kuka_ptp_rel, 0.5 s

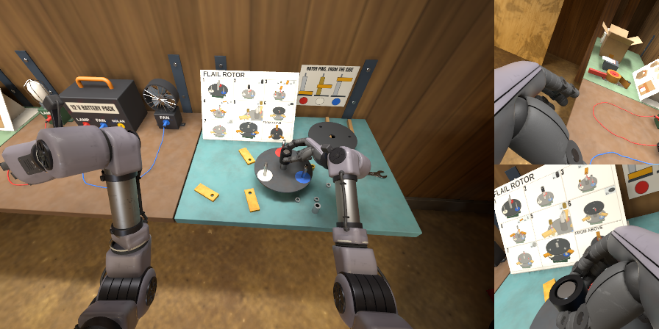R joints 49 0 64 43 -64 25, 752 -104 140, 7 84 -54, 100 -9 0, 32, tips 15 23 124, 22 69 125, 5 70 125, -12 43 56, -28 40 51. L joints 46 6 103 -55 -106 98, 538 459 344, 71 41 -57, 50 -87 0, 96, tips 15 12 123, 26 -105 124, 5 -106 125, -16 -106 122, -40 -102 103. Torso joints 401. Base. Head 4 49. Camera 237 5 671, 65 4 -76, 6 -100 0

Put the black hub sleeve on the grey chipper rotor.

R: PTP_REL {A1 0.97, A2 -3.68, A3 -3.07, A4 -13.99, A5 -1.02, A6 -3.50}
R: GRIP(17.6)
R: SET_thumb({thumb_x -1.3, thumb_y -5.4, thumb_z 1.9})
R: SET_index({index_x 0.0, index_y 2.3, index_z 0.0})
R: SET_middle({middle_x 0.0, middle_y 2.6, middle_z 0.6})
